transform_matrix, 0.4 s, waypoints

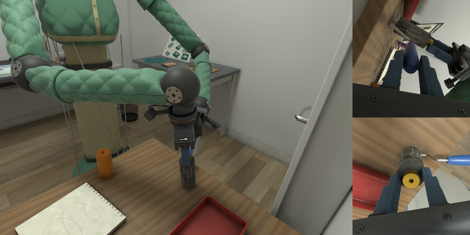R 888 146 121, -2 14 -99, -88 46 8, 34. L 768 252 76, 77 -62 -12, 21 8 97, 23. Base. Camera 1247 -83 472, -77 42 -48, 46 89 3
right matrix: -0.469 -0.883 -0.017 0.888 -0.875 0.463 0.144 0.146 -0.119 0.082 -0.989 0.121; gripper: 0.034
left matrix: 0.598 0.214 0.773 0.768 0.779 0.075 -0.623 0.252 -0.192 0.974 -0.122 0.076; gripper: 0.023
base: 0.000 0.000 0.000

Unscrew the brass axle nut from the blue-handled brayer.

right matrix: -0.476 -0.879 -0.014 0.888 -0.871 0.470 0.144 0.146 -0.120 0.081 -0.990 0.121; gripper: 0.000
left matrix: 0.597 0.216 0.773 0.768 0.779 0.074 -0.623 0.252 -0.191 0.974 -0.124 0.076; gripper: 0.014
